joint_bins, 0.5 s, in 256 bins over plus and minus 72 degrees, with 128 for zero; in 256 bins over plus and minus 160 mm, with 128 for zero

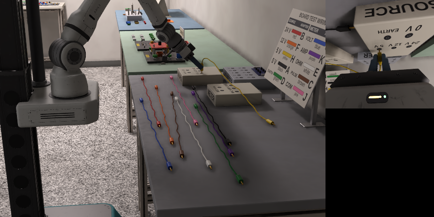R joints -32 33 113 -103 23 129, 633 255 84, 71 -1 -71, 2 100 0, 11. Torso joints 462. Base. Camera 218 -1826 590, 11 94 -32, 99 -12 -1

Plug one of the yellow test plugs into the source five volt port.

128 130 128 123 129 134 1 128 128 128 128
